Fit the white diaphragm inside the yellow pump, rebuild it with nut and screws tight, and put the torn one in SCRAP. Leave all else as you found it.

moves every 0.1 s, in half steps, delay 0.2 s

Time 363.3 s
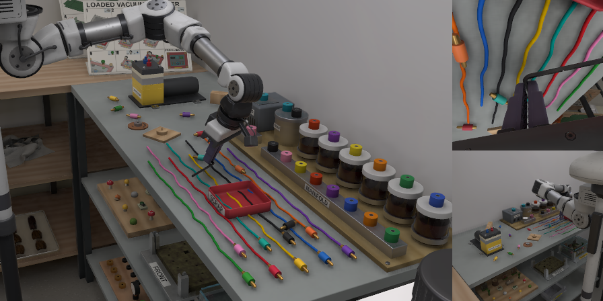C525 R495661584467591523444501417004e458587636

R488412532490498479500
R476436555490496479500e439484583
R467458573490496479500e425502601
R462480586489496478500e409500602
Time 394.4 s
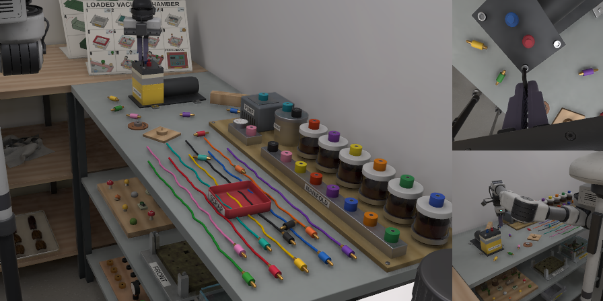C525 R439636701500600499600500504003e351578684

hold
hold
R497502501500508500500
R496502500500518500500
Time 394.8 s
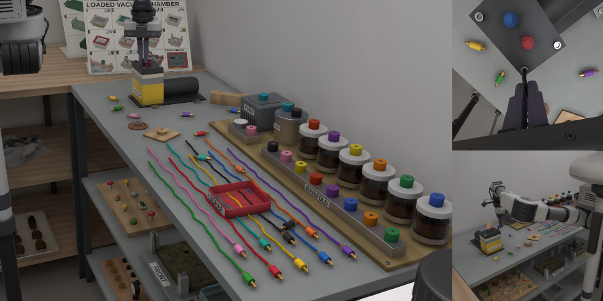C525 R439637701500600499600500504003e351578685

R495502502500528500500
R493502501499534502500
R493502501501538503500
R493502501502538501500
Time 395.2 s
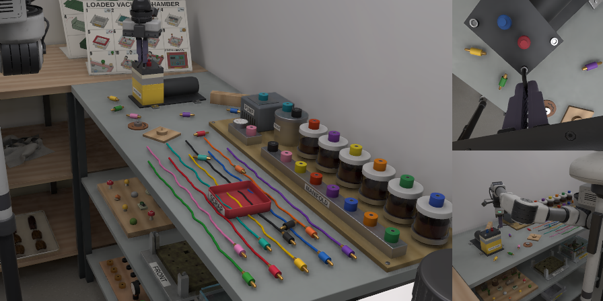C525 R438637701501600499599499489003e350579685

R492502503502540501500
R492502503502540501500
R492502503502540501500
R494502503502540501500
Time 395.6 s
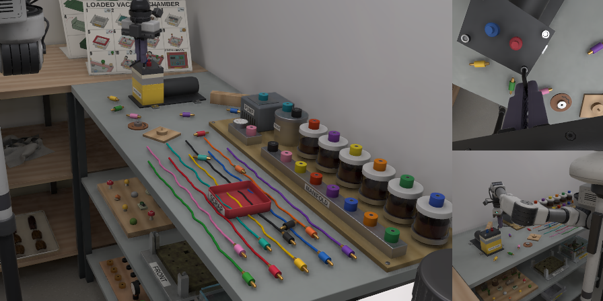C525 R437637702501600499593499463003e349581685

R494502503502540501500
R494502503502540501500
R493502505502542501500
R493502505502542501500
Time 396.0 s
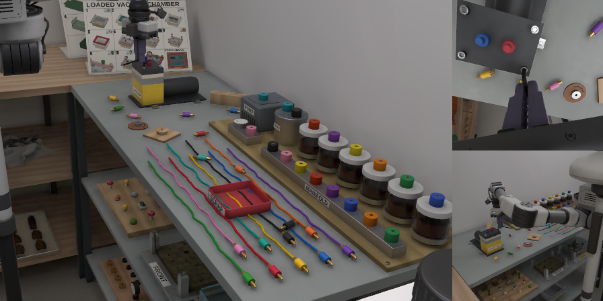C525 R436637702501600499580499440003e348583685

R495502506502542501500
R495502506503542499500
R495504506503542499500e495516502
R495504506504542500500e496516503
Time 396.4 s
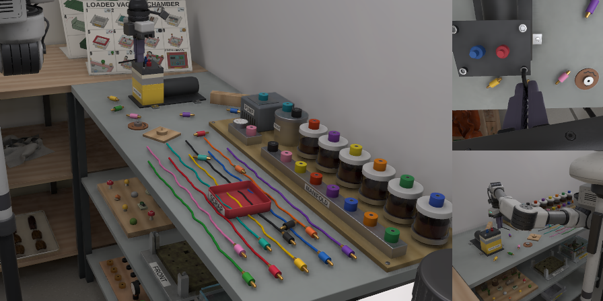C525 R435637703500600498561498421004e348585685

R495504506504538500500
R497504505503530499500
R498504504502520501500
hold
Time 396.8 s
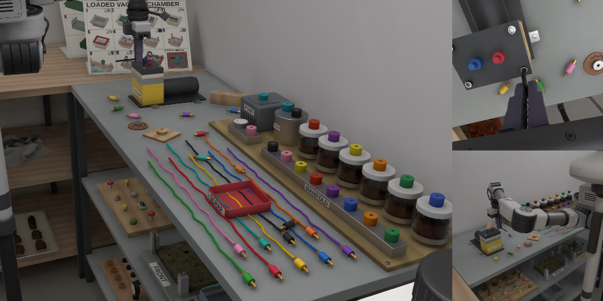C525 R435637704500600499540499409004e348587686

R499504502503508499500
hold
R497504501503506499500
R497504501503498499500
R500504500501490498500
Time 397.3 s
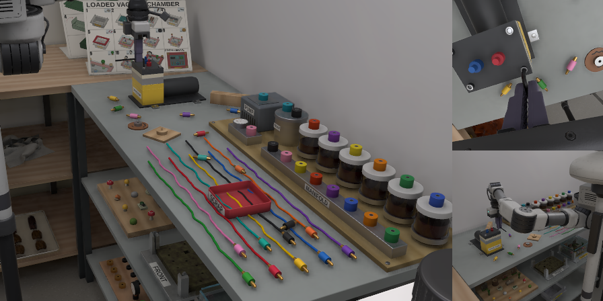C525 R435637704500600499537499407004e348587686

R501502498500486500500
R501502498500484500500
R501502498502488501500
hold
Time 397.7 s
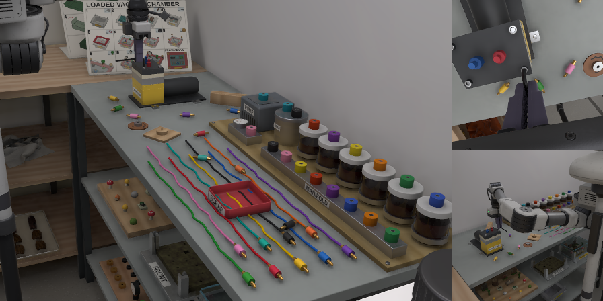C525 R435637704500600499545499411003e348587686

R500502500500500500500
hold
hold
hold
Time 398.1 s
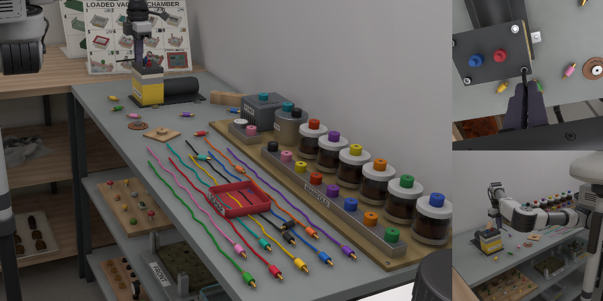C525 R435637703500600500548500412003e348586686

hold
hold
R500498500
R500494500
R500490500
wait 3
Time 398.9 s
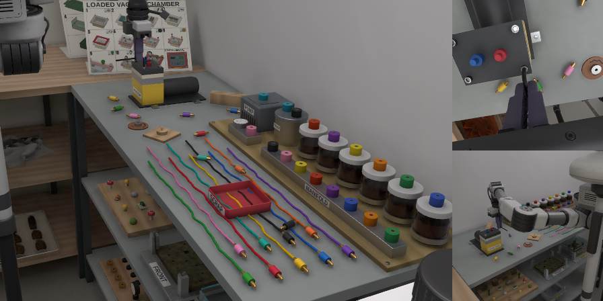C525 R435635703500600499548500412003e348586686

hold
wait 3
R499498502500486500500
R499494502500472500500
R500490500500466500500
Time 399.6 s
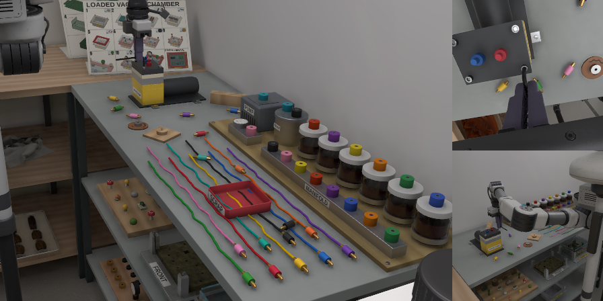C525 R435635703500600499549499413003e348586686

R501490498500464500500
R504492497500464500500
R505496496500466500500
R505496494500466500500
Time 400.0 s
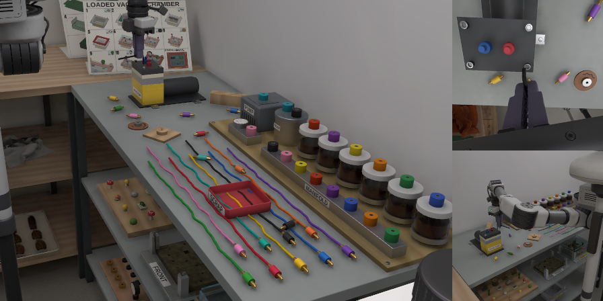C525 R435634703500600499570500429003e348583685

R505498494500466500500
R507500495500466500500
R507500495500466500500
R507500495500464500500
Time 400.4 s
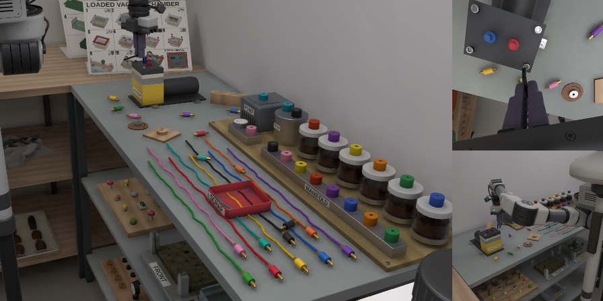C525 R436633702500600500586500449003e349581685

R505500494498464499500
R505500494498466499500
R507500495500466500500
R506502497500466500500
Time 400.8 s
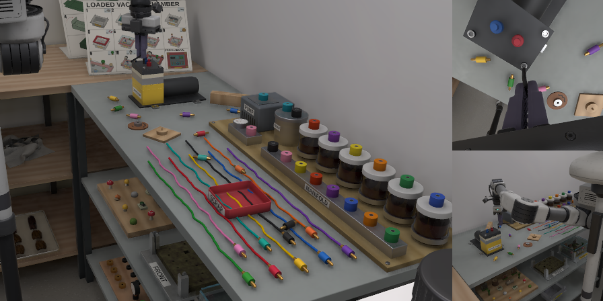C525 R438633701500600499597500474003e350579684

R504504497500470500500
R501504498500482500500
hold
hold
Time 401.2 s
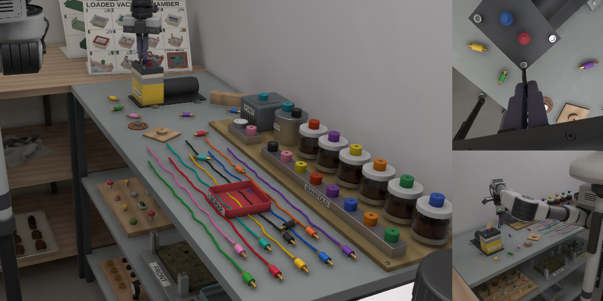C525 R439634700500600499600500497003e351577684

R500500500500500500500
hold
R500504504
R499510506
R499512506500498500500
R501510503
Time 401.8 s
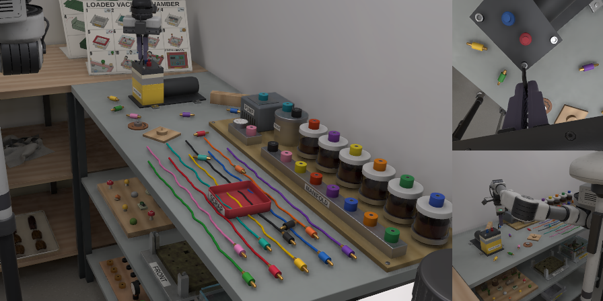C525 R439634701500600499600500498003e351576684

R500508500
R500508500
hold
hold
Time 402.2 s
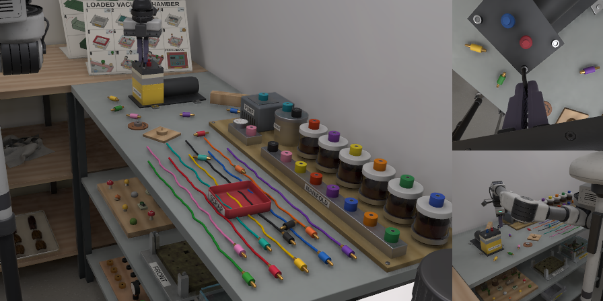C525 R439636701500600500600500499003e351577684

R500502500500500500512
hold
hold
hold
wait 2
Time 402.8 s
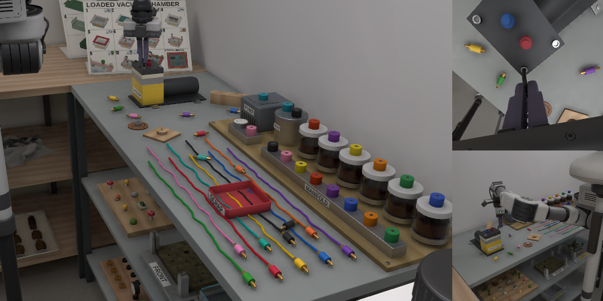C525 R439637701501600500600499499007e351578684

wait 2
R500484500
R500472500500502500500
R496474503500510496500
R494484503501516489500
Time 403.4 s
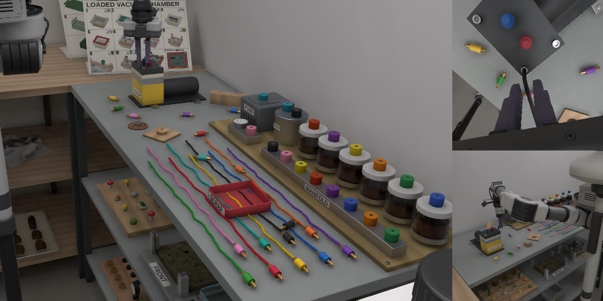C525 R439635701500600499600500499015e351576684

R493492505502524483500
R493496505503528481500
R493498505506530480500
R493498505506530480500
